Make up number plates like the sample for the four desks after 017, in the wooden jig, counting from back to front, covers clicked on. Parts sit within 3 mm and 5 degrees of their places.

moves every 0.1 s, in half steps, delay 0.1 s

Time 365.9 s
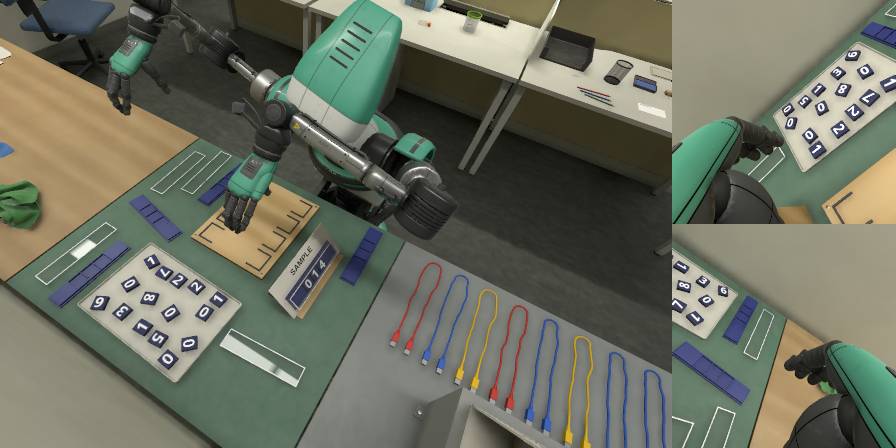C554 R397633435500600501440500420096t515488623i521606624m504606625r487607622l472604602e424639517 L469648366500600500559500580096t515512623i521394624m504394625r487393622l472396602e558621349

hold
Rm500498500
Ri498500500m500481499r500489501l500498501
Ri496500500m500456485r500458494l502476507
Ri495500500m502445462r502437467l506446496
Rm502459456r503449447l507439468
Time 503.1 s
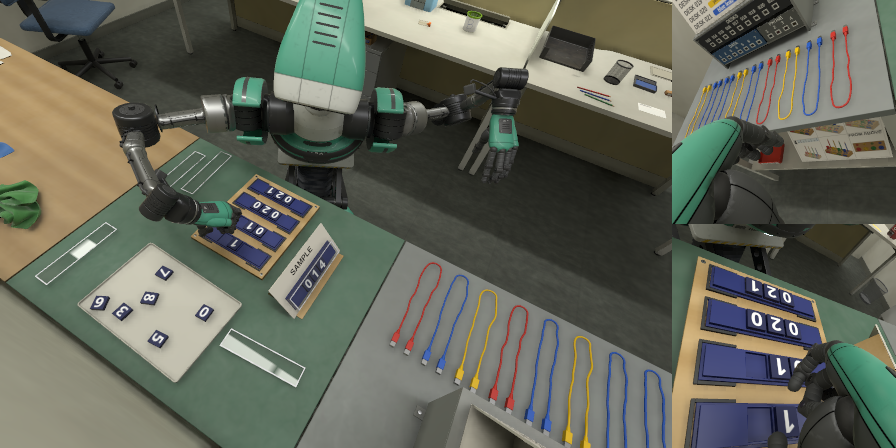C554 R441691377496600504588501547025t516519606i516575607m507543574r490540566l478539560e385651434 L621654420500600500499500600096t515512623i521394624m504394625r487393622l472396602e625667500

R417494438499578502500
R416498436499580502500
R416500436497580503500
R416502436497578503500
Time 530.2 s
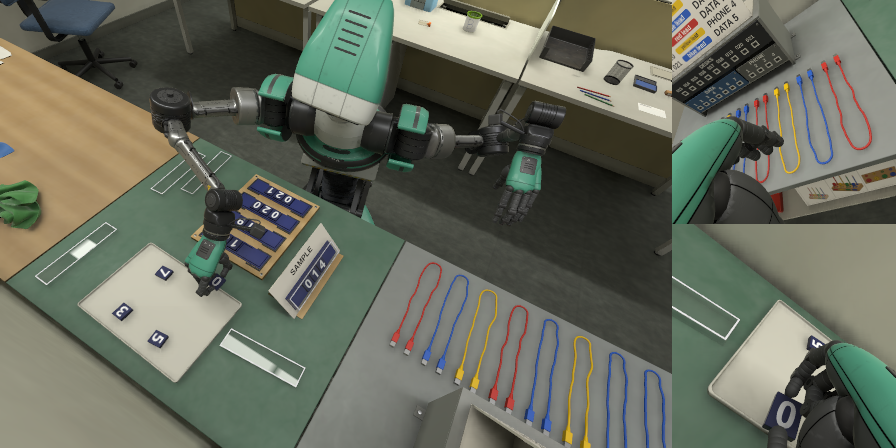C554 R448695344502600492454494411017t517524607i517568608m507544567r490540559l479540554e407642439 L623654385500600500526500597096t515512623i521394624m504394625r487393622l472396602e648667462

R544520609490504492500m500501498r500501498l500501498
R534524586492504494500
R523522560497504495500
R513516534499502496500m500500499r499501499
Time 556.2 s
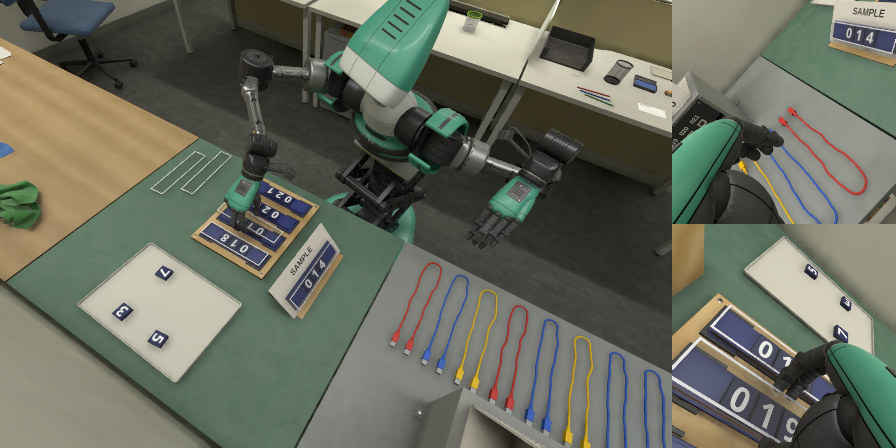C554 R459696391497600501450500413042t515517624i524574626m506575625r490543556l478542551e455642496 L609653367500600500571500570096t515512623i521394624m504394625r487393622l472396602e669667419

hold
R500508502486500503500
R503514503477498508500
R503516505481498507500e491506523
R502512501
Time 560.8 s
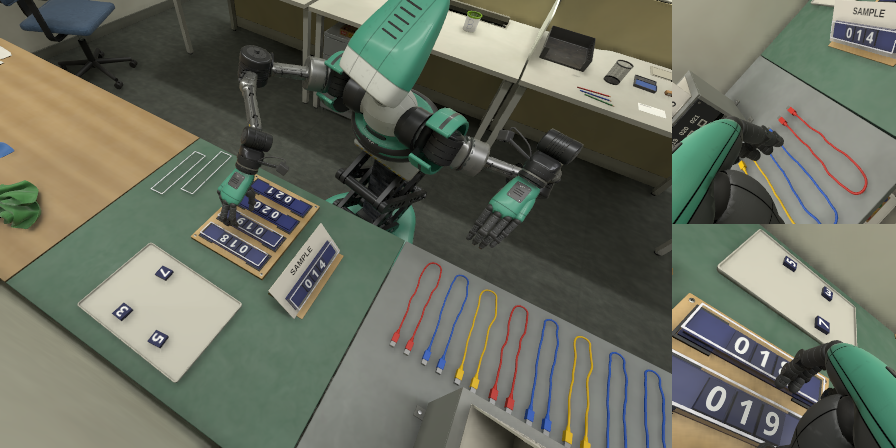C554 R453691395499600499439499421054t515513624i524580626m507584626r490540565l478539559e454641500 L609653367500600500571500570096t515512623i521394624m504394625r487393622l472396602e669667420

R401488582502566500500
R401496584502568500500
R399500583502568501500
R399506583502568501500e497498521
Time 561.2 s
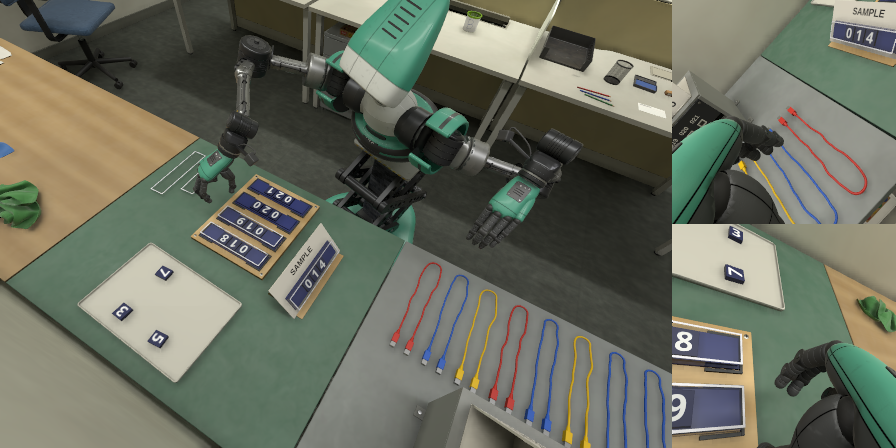C554 R434689411499600500411499455053t515513624i524580626m507581626r490540566l478539560e452638509 L609653367500600500571500570096t515512623i521394624m504394625r487393622l472396602e669667420

R399510583502568500500e498500517
R401514582502568500500e498502509
R401522584502568500500
R406528579502564501500
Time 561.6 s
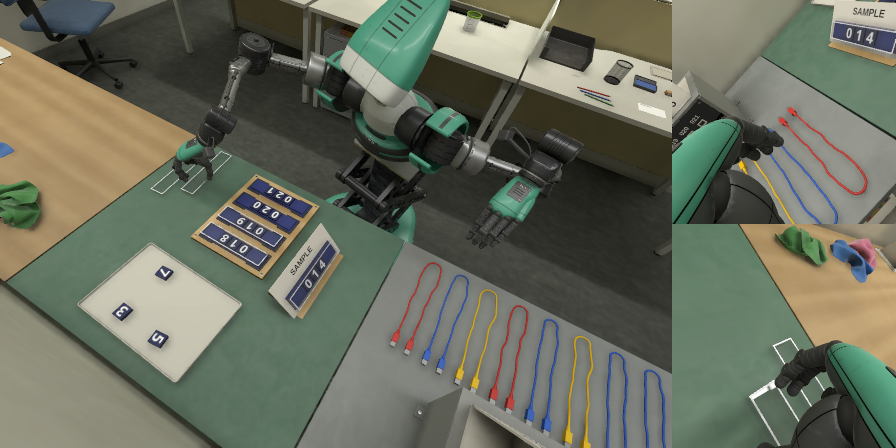C554 R414690427499600500400499500053t515513624i524580626m507581626r490540566l478539560e452639513 L609653367500600500571500570096t515512623i521394624m504394625r487393622l472396602e669666420

R416530568502556501500
R437530553502542501500
R457528535500530502500
R476520520500518502500
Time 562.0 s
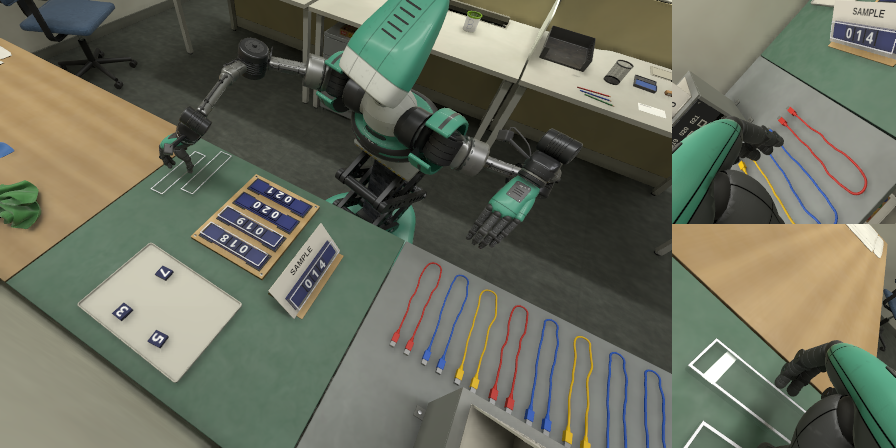C554 R397695441499600501407499538052t515513624i524580626m507581626r490540566l478539560e451643512 L609653367500600500571500570096t515512623i521394624m504394625r487393622l472396602e669667420

R490510509
hold
hold
hold
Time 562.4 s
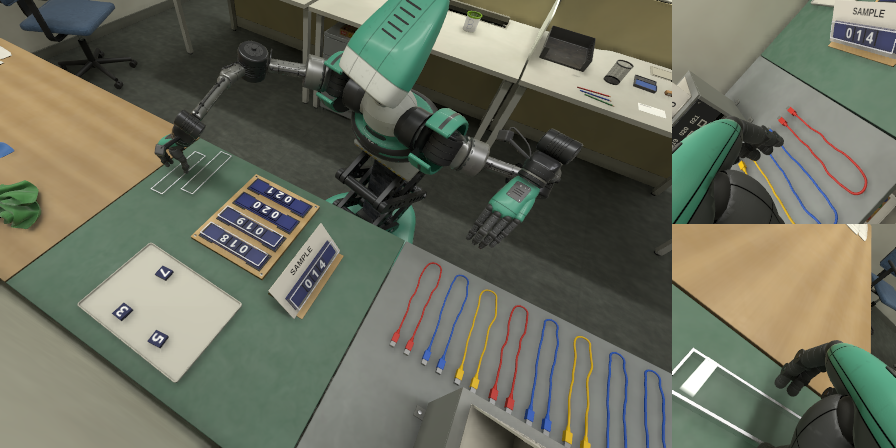C554 R394698444499600501411498545052t515513624i524580626m507581626r490540566l478539560e451644511 L609653367500600500571500570096t515512623i521394624m504394625r487393622l472396602e669667420

R502514500e501496498
R502528500e500504498
R502528500
R500522500
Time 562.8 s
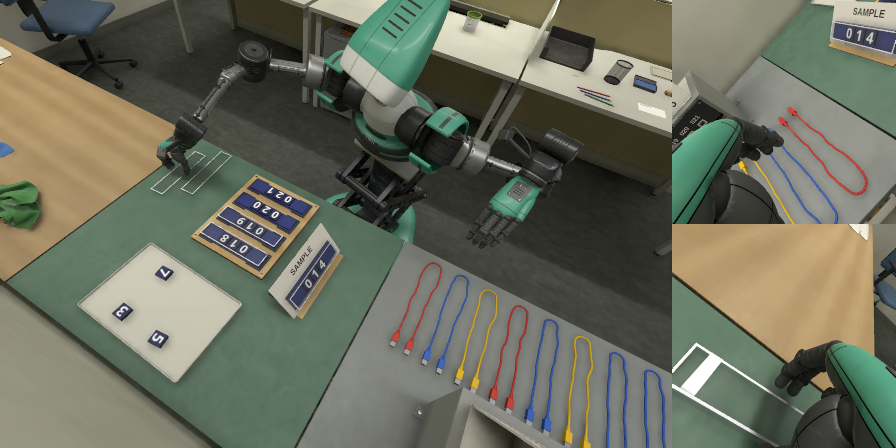C554 R394702444499600501411498545052t515513624i524580626m507581626r490540566l478539560e451644511 L609653367500600500571500570096t515512623i521394624m504394625r487393622l472396602e669666420

R500508498
hold
hold
hold
Rt500503500i500497500m500497500
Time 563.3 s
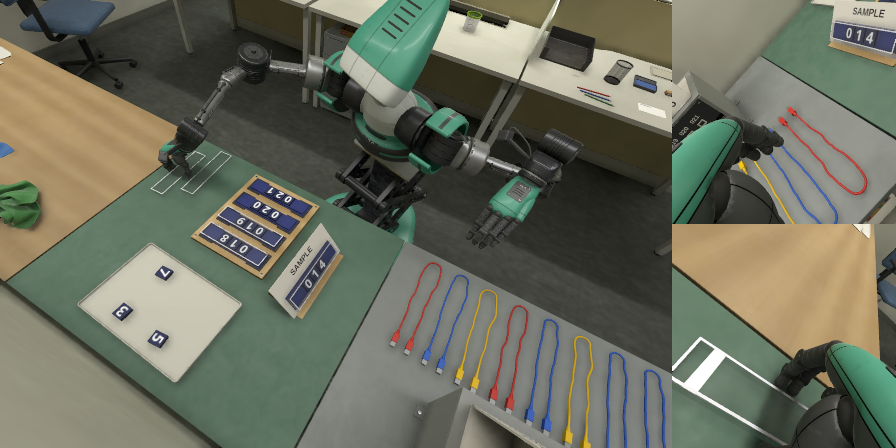C554 R394704444499600501411498545052t515513624i524580626m507581626r490540566l478539560e450646511 L609653367500600500571500570096t515512623i521394624m504394625r487393622l472396602e669667420

Rt500505500i500495500m500495500
Ri500495500m500495500
Rt500504500i500494500m500495500
Rt500499500i500499500m500494500
Rt500504499i500498499m500498499r500500499
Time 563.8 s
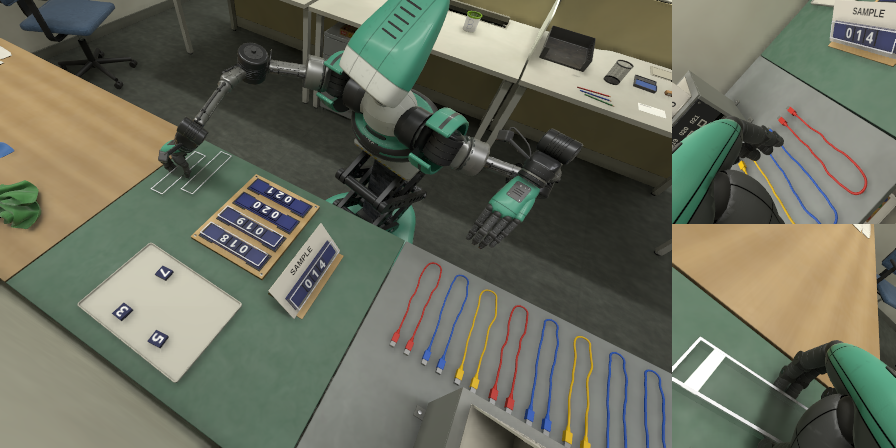C554 R394704444499600501411498545045t515516624i524576626m507576626r490540566l478539560e450646511 L609654367500600500571500570096t515512623i521394624m504394625r487393622l472396602e669667420

Rt501510499i499496499m500497499r500500497l501500498
Rt501516498i499494499m499496498
R500496500t501514498r500500497l501500497
R500478502i500492499m500493498r500500497l501500497
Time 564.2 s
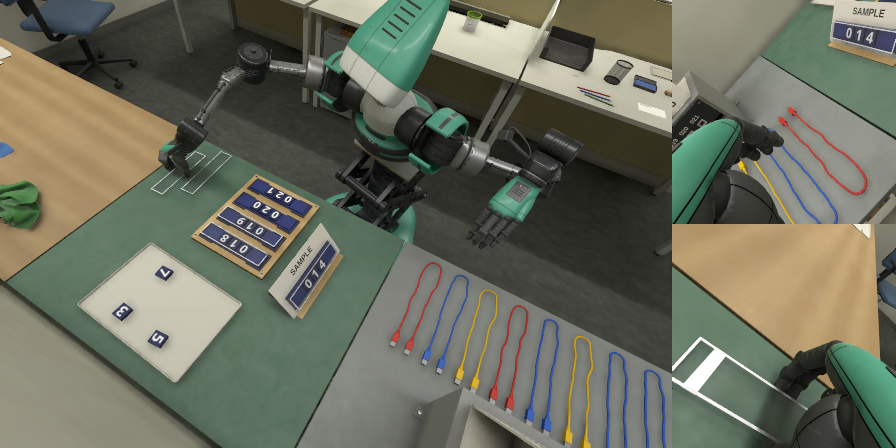C554 R394704444499600501411498545043t515517624i524575625m507575625r490540564l479539558e450646511 L609654367500600500571500570096t515512623i521394624m504394625r487393622l472396602e669667420

R504458499500496500500r500500497
R524444488500484500500t500513498r500500497l500500498
R551442475500470500500r500500497l500500498
R583452459500454500500e504470526
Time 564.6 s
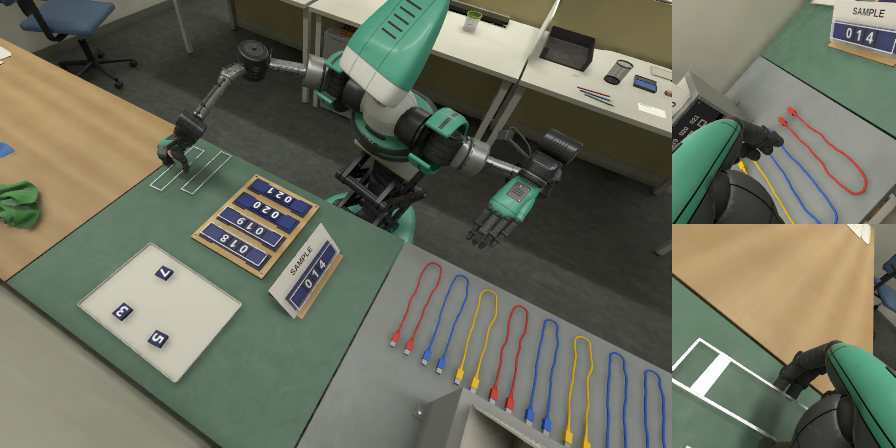C554 R396697443499600501409498541042t515517624i524575625m507575625r490540561l479539555e451643512 L609653367500600500571500570096t515512623i521394624m504394625r487393622l472396602e669667420

R600464448500442500500i499493499r500501497l500501498
R612476443500434500500
R614484443500434498500
R614490443500434498500t502513498r499501499l500501499e500494508
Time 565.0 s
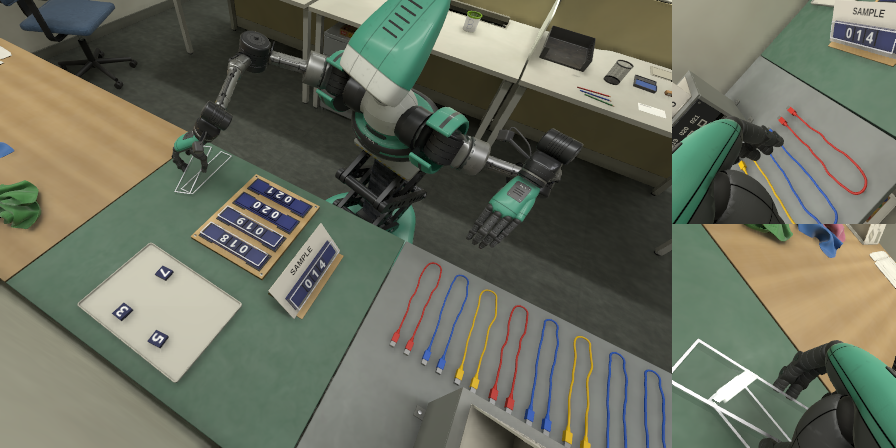C554 R414690434498600501400498506042t515517624i524574625m507575625r491541557l479540553e451639517 L609654367500600500571500570096t515512623i521394624m504394625r487393622l472396602e670666420

R614496443500434498500e504490501
R616500442500432498500e504492491
R616504442500432498500m499494499r500502499l500501499e501498487
R613510441500434498500e499504480
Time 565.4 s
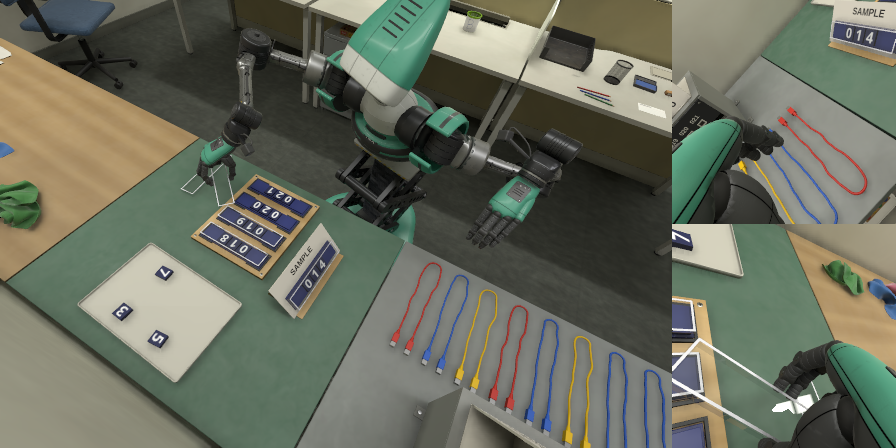C554 R437689422498600501408499461042t515517624i524575625m507575625r490541557l478541552e452637517 L609653367500600500571500570096t515512623i521394624m504394625r487393622l472396602e670666420

R611514441500434498500e501504471
R604520447500440498500e501506471
R590524455498448499500e502510467
R566524467498462499500
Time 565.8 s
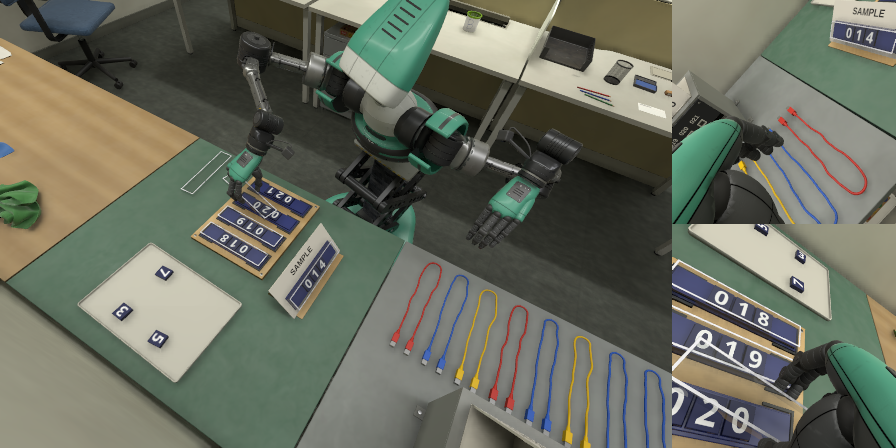C554 R458692411498600501434500425042t516517624i524575625m506575625r490543556l478542551e452638512 L609654367500600500571500570096t515512623i521394624m504394625r487393622l472396602e669667420

R542522477500474498500
R520514489500488498500
hold
hold
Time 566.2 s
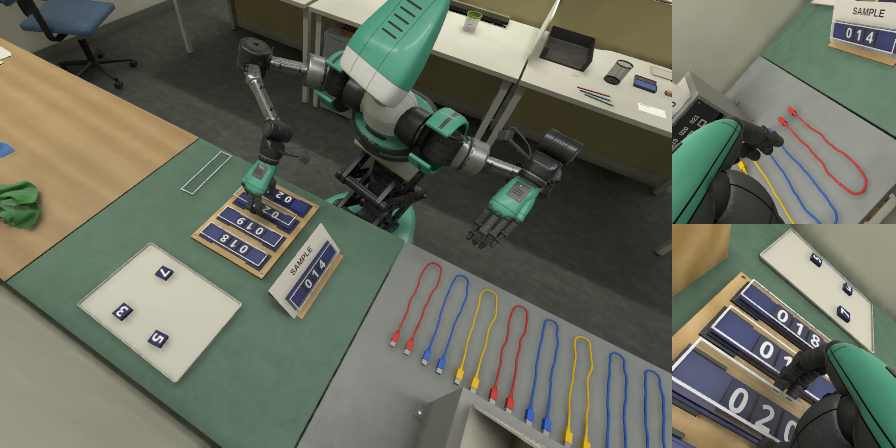C554 R468696406499600501450500413042t516517624i524575625m506575625r490543556l478542551e452640508 L609654367500600500571500570096t515512623i521394624m504394625r487393622l472396602e669667420

hold
R501506504489500505500
R504512507480498511500
R504516507483498508500t500514498
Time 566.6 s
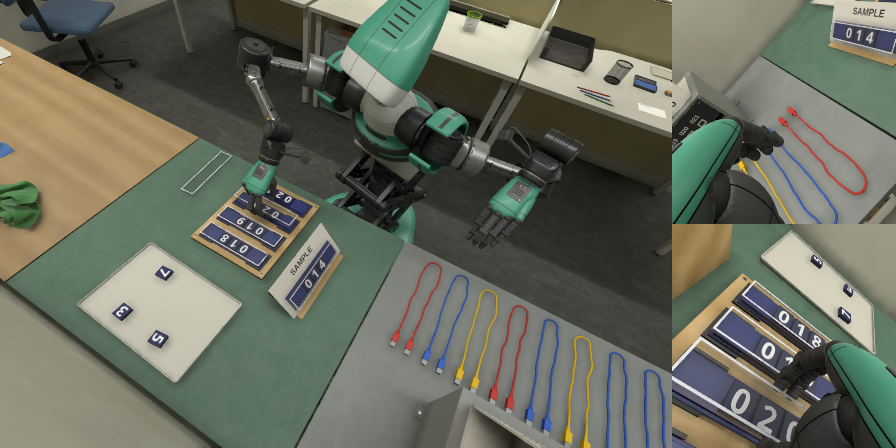C554 R468696406498600498450497413042t516517624i524575625m506575625r490543556l478542551e452640509 L609654367500600500571500570096t515512623i521394624m504394625r487393622l472396602e669667420

R501512504493500504500
R500508498
R497504495502500500500
R496504493511500493500
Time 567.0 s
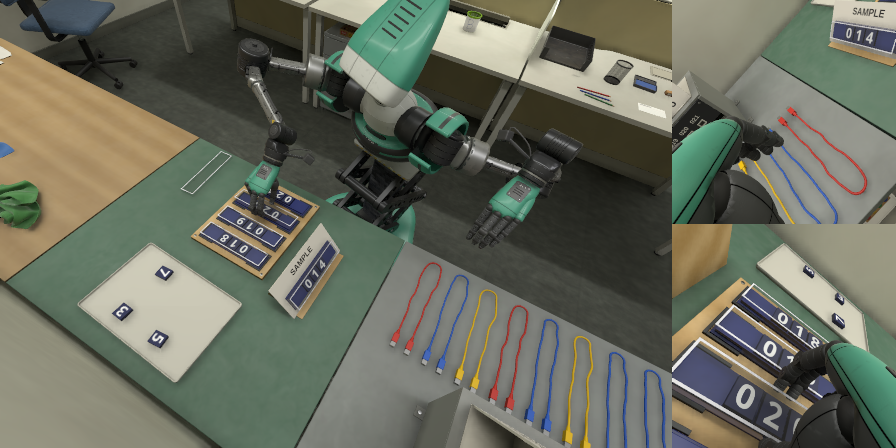C554 R469699406494599491451489414042t515517624i524575625m506575625r490543556l478542551e451642511 L609654367500600500571500570096t515512623i521394624m504394625r487393622l472396602e669667420

R497506495518500489500
R499504496515500492500
R500500498507500496500
Re503492495
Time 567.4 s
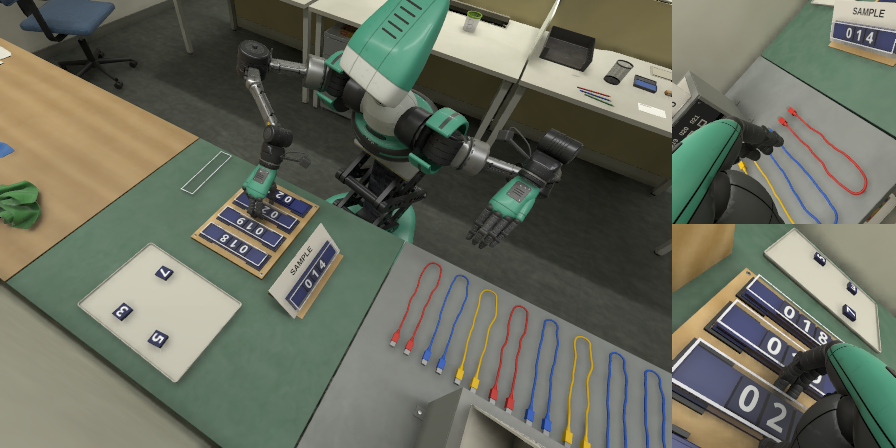C554 R468700406499600500450499413042t515517624i524575625m506575626r490543556l478542551e452642508 L609654367500600500571500570096t515512623i521394624m504394625r487393622l472396602e669667420

hold
hold
hold
hold
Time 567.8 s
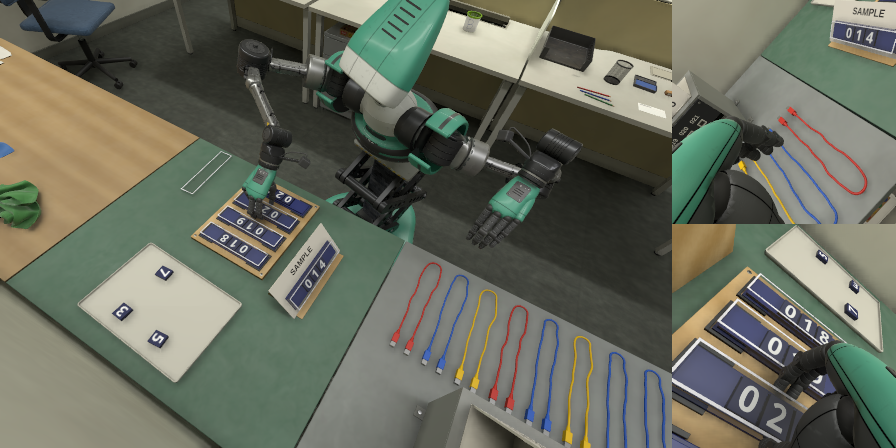C554 R468700406499600501450500413042t515517624i524575625m506575626r490543556l478542551e452641507 L609654367500600500571500570096t515512623i521394624m504394625r487393622l472396602e669667420

R500504502t502524495i499487498m500489497r500500501l501500501
R500508500t504537488i498480495m500482494
R500516500t504542485i498478494m499480493
R500524500t505543484i497477494m499479493
R500530502r500500499l500500499
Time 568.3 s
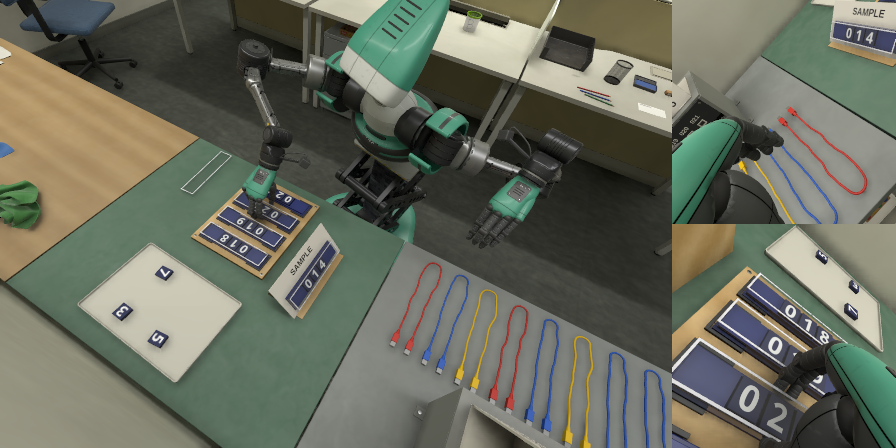C554 R468700405499600500450499413041t515518624i524574625m507574625r490543557l479542552e452641507 L609653367500600500571500570096t515512623i521394624m504394625r487393622l472396602e669667420

R500534502
R498534500m499479492
R500530500
R500514502
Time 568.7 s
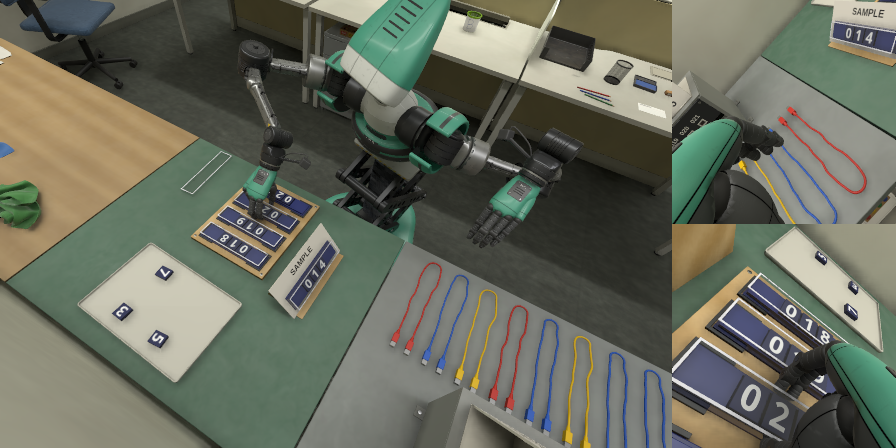C554 R468701405499600499450498413040t514518624i523574625m506574625r490543556l478542551e452642507 L609653367500600499571500570096t515512623i521394624m504394625r487393622l472396602e669667420

R500500502
R500498502
R500498502
hold
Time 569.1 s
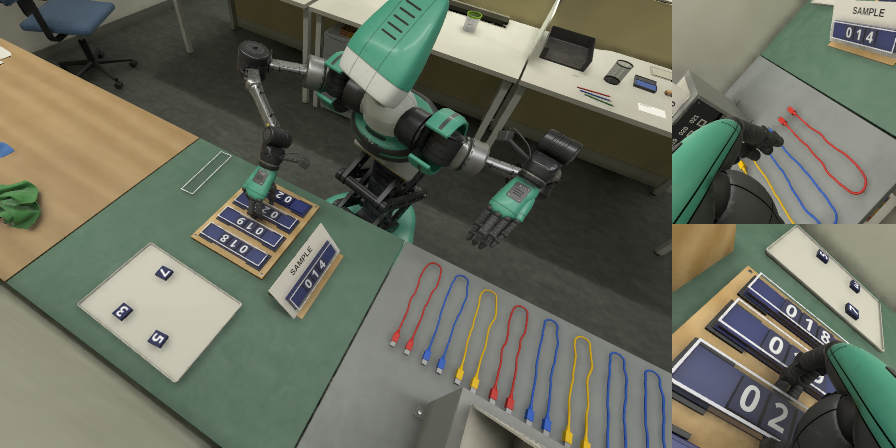C554 R468701405499600500450500413040t514518624i523573625m506574625r490543556l478542551e452642507 L609654366500600500571500570096t515512623i521394624m504394625r487393622l472396602e669667419

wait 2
Rt502523495i499488498m500489497
Rt500501500i500500501m500499500
Rt500499500i500501500m500501500
Rt500499500i500501500m500501500
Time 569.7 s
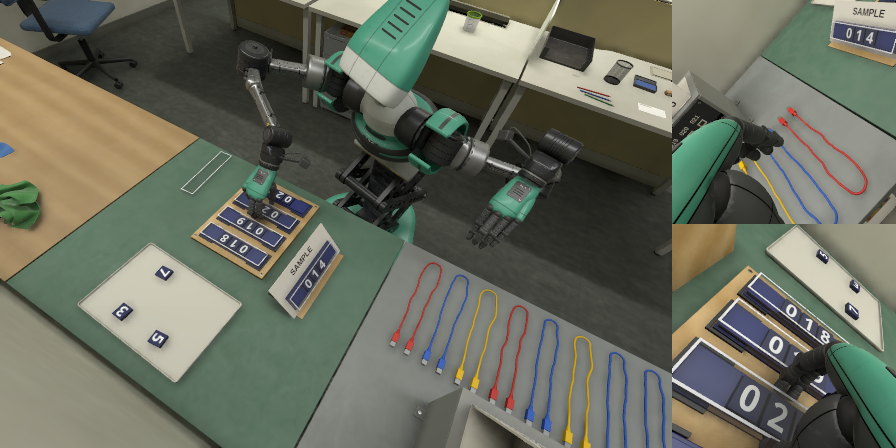C554 R468700406499600500450500413042t515517624i523574626m506574625r490543556l478542551e452642508 L609653367500600500571500570096t515512623i521394624m504394625r487393622l472396602e669667419

Rt500499499i500502499m500502499
Rt500498500i500502500m500502500
Rt500494500i500506500m500506500r500500503l500499503
Rt500496500i500504500r500499504
